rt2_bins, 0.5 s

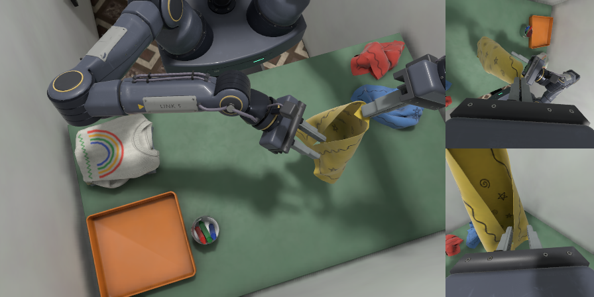R 535 46 304, 56 68 -46, 77 -64 0, 30. L 527 109 449, -10 -56 -82, -13 -81 57, 2. Base. Camera 653 -196 984, -24 7 -97, 29 96 0

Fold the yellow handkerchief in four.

0 138 142 110 136 121 128 184 128 128 128 128 128 128 248 128 128 128
